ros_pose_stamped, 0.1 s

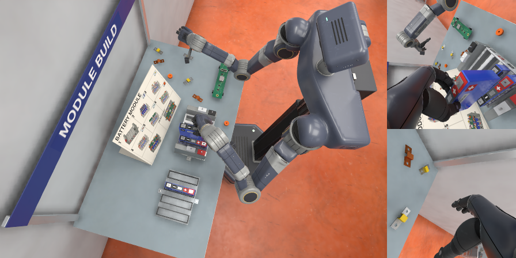R 506 -443 155, -30 -57 -77, 88 -47 0, 96, tips 15 -13 123, 21 106 124, 4 106 125, -13 107 122, -28 104 102. L 457 130 253, 48 0 -88, 20 97 11, 21, tips 16 -29 124, 24 -66 125, 7 -65 125, -10 -42 56, -22 -42 51. Base. Camera 510 481 1244, -4 -33 -94, -100 -3 5
right_pose: {position: {x: 0.5059, y: -0.4433, z: 0.1552}, orientation: {x: 0.806, y: 0.484, z: -0.293, w: 0.176}}
right_gripper: {position: 0.0960}
right_thumb: {thumb_x: 0.0153, thumb_y: -0.0125, thumb_z: 0.1229}
right_index: {index_x: 0.0211, index_y: 0.1057, index_z: 0.1242}
right_middle: {middle_x: 0.0040, middle_y: 0.1064, middle_z: 0.1253}
right_ring: {ring_x: -0.0125, ring_y: 0.1067, ring_z: 0.1216}
right_little: {little_x: -0.0281, little_y: 0.1044, little_z: 0.1022}
left_pose: {position: {x: 0.4570, y: 0.1300, z: 0.2532}, orientation: {x: 0.112, y: 0.963, z: 0.030, w: 0.244}}
left_gripper: {position: 0.0212}
left_thumb: {thumb_x: 0.0161, thumb_y: -0.0294, thumb_z: 0.1238}
left_index: {index_x: 0.0243, index_y: -0.0658, index_z: 0.1250}
left_middle: {middle_x: 0.0068, middle_y: -0.0654, middle_z: 0.1252}
left_ring: {ring_x: -0.0104, ring_y: -0.0422, ring_z: 0.0558}
left_little: {little_x: -0.0221, little_y: -0.0421, little_z: 0.0507}
base: {forward: 0.0000, left: 0.0000, turn_left: 0.000}

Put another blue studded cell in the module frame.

right_pose: {position: {x: 0.5055, y: -0.4439, z: 0.1548}, orientation: {x: 0.806, y: 0.484, z: -0.292, w: 0.176}}
right_thumb: {thumb_x: 0.0154, thumb_y: -0.0126, thumb_z: 0.1229}
right_index: {index_x: 0.0211, index_y: 0.1056, index_z: 0.1242}
right_middle: {middle_x: 0.0039, middle_y: 0.1063, middle_z: 0.1253}
right_ring: {ring_x: -0.0126, ring_y: 0.1067, ring_z: 0.1216}
right_little: {little_x: -0.0282, little_y: 0.1043, little_z: 0.1022}
left_pose: {position: {x: 0.4446, y: 0.0802, z: 0.2441}, orientation: {x: 0.116, y: 0.963, z: 0.026, w: 0.240}}
left_gripper: {position: 0.0064}
left_thumb: {thumb_x: 0.0183, thumb_y: -0.0596, thumb_z: 0.1109}
left_index: {index_x: 0.0218, index_y: -0.0498, index_z: 0.1191}
left_middle: {middle_x: 0.0056, middle_y: -0.0493, middle_z: 0.1182}
left_ring: {ring_x: -0.0101, ring_y: -0.0421, ring_z: 0.0560}
left_little: {little_x: -0.0216, little_y: -0.0417, little_z: 0.0510}
base: {forward: -0.0002, left: 0.0001, turn_left: 0.000}
